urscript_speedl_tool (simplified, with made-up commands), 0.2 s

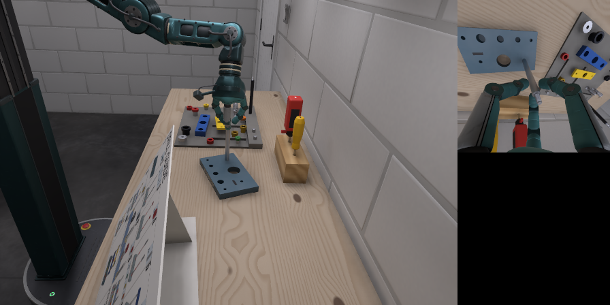R 14 387 848, 2 96 27, 11 -27 96, 21, tips 0 -19 153, 16 9 153, -16 9 152. Base. Camera 547, 2 51 86, 100 -4 0

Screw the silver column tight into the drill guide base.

speedl(in_tool([-0.004, 0.002, -0.001, 0.01, 0.56, -2.12]), a=5)
rq_move(219)
set_thumb([0.000, 0.000, 0.000])
set_index([0.000, 0.000, 0.000])
set_middle([0.000, 0.000, 0.000])
set_base([0.000, 0.000, 0.00])
